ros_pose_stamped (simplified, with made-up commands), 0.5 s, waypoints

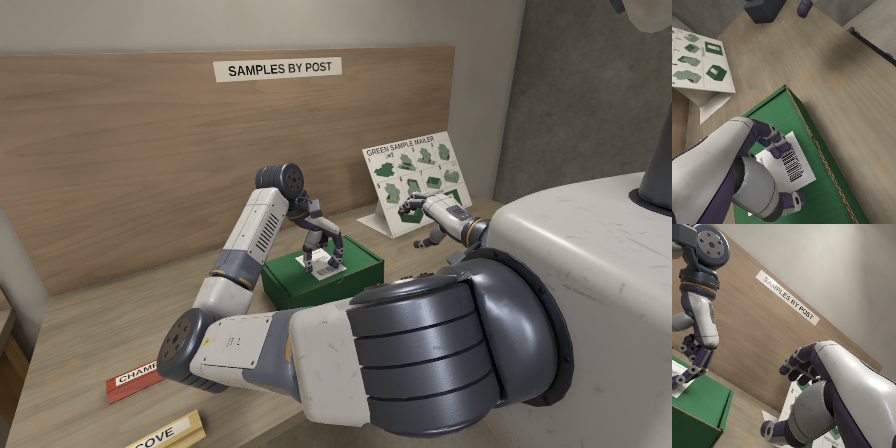R 466 5 193, 76 21 -62, 59 16 79, 60, tips 15 9 125, 21 84 125, 4 84 126, -13 85 122, -28 87 109. L 533 194 103, -5 16 -99, -32 93 17, 51, tips 15 -16 125, 24 -82 126, 6 -80 126, -10 -40 66, -21 -39 60. Base. Camera -99 332 508, 87 -25 -43, -29 -96 -5
right_pose: {position: {x: 0.4657, y: 0.0054, z: 0.1926}, orientation: {x: 0.545, y: 0.715, z: 0.350, w: 0.263}}
right_gripper: {position: 0.0602}
right_thumb: {thumb_x: 0.0153, thumb_y: 0.0090, thumb_z: 0.1248}
right_index: {index_x: 0.0212, index_y: 0.0841, index_z: 0.1255}
right_middle: {middle_x: 0.0036, middle_y: 0.0842, middle_z: 0.1257}
right_ring: {ring_x: -0.0126, ring_y: 0.0850, ring_z: 0.1219}
right_little: {little_x: -0.0276, little_y: 0.0868, little_z: 0.1092}
left_pose: {position: {x: 0.5325, y: 0.1939, z: 0.1028}, orientation: {x: 0.166, y: -0.983, z: -0.083, w: 0.011}}
left_gripper: {position: 0.0506}
left_thumb: {thumb_x: 0.0152, thumb_y: -0.0158, thumb_z: 0.1248}
left_index: {index_x: 0.0238, index_y: -0.0822, index_z: 0.1263}
left_middle: {middle_x: 0.0061, middle_y: -0.0805, middle_z: 0.1264}
left_ring: {ring_x: -0.0098, ring_y: -0.0401, ring_z: 0.0659}
left_little: {little_x: -0.0211, little_y: -0.0394, little_z: 0.0597}
base: {forward: 0.0000, left: 0.0000, turn_left: 0.000}

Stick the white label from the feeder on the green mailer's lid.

right_pose: {position: {x: 0.4668, y: 0.0047, z: 0.1924}, orientation: {x: 0.545, y: 0.715, z: 0.350, w: 0.263}}
right_gripper: {position: 0.0598}
right_thumb: {thumb_x: 0.0154, thumb_y: 0.0090, thumb_z: 0.1242}
right_index: {index_x: 0.0211, index_y: 0.0836, index_z: 0.1252}
right_middle: {middle_x: 0.0037, middle_y: 0.0844, middle_z: 0.1257}
right_ring: {ring_x: -0.0126, ring_y: 0.0852, ring_z: 0.1219}
right_little: {little_x: -0.0275, little_y: 0.0865, little_z: 0.1091}
left_pose: {position: {x: 0.4886, y: 0.2602, z: 0.1717}, orientation: {x: 0.165, y: -0.982, z: -0.086, w: 0.012}}
left_gripper: {position: 0.0603}
left_thumb: {thumb_x: 0.0152, thumb_y: -0.0096, thumb_z: 0.1245}
left_index: {index_x: 0.0235, index_y: -0.0856, index_z: 0.1256}
left_middle: {middle_x: 0.0060, middle_y: -0.0854, middle_z: 0.1256}
left_ring: {ring_x: -0.0099, ring_y: -0.0401, ring_z: 0.0656}
left_little: {little_x: -0.0212, little_y: -0.0394, little_z: 0.0595}
base: {forward: -0.0001, left: 0.0001, turn_left: 0.000}
